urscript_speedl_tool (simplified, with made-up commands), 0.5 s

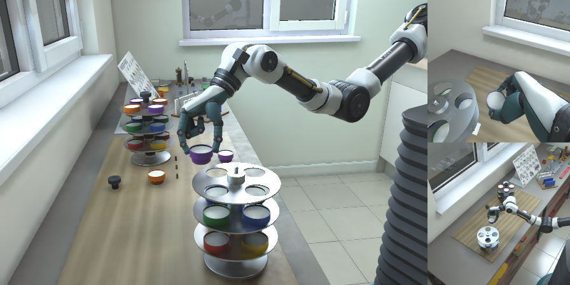R -32 297 736, 5 89 -46, -99 0 -11, 28, tips 15 16 124, 15 75 125, 6 44 64, -10 41 57, -22 41 52. Base. Camera 504, 0 36 93, 100 1 0

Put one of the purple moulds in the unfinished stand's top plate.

speedl(in_tool([0.135, -0.038, 0.024, 0.00, 0.02, -0.01]), a=5)
rq_move(220)
set_thumb([0.000, 0.000, 0.000])
set_index([0.000, 0.000, 0.000])
set_middle([0.000, 0.002, -0.001])
set_ring([0.000, 0.002, -0.002])
set_little([0.000, 0.000, 0.000])
set_base([0.000, 0.000, 0.000])
